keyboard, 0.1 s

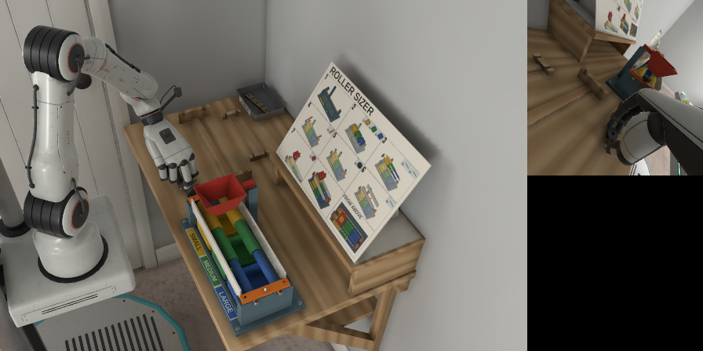R -221 1222 1201, 0 100 -1, 64 -1 -77, 20, tips 21 45 176, 34 87 178, 9 87 177, -14 57 88, -30 57 80. Base. Camera 1232, 1 71 71, 100 -2 0

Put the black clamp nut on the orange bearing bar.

> r3 x15 ring 0 1 -1 little 0 1 -2
